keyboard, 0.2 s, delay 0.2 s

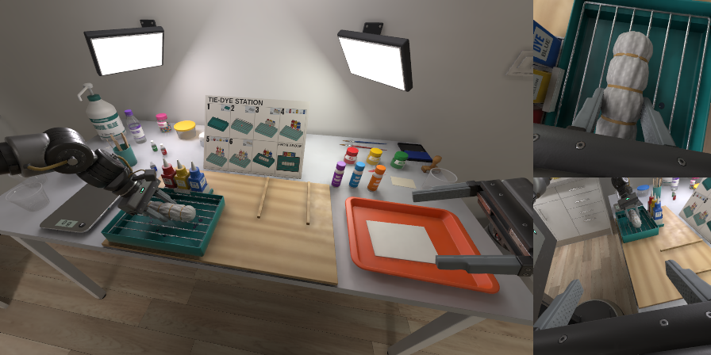R 251 260 194, -88 42 23, 24 -3 97, 110. L -306 496 423, 48 87 10, -16 20 -97, 47. Camera 561, 0 65 76, 100 0 0

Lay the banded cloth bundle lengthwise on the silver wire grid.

L> z15
